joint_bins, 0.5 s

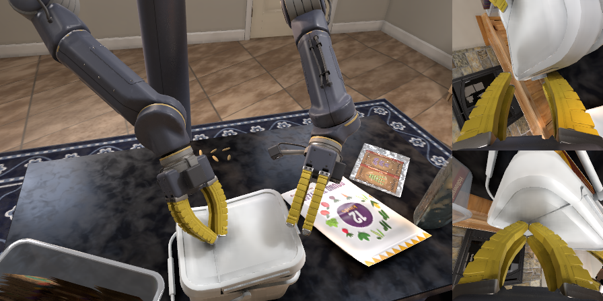R joints 44 3 -76 46 31 -32 44, 727 44 126, 60 32 -74, -48 88 -1, 0. L joints 29 16 -27 50 84 -35 39, 748 202 146, 67 -48 -57, -47 33 -82, 56. Camera 1094 -23 649, -75 17 -64, 20 98 3

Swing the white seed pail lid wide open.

96 165 154 209 82 100 160 1 128 128 128 128 128 128 128 128
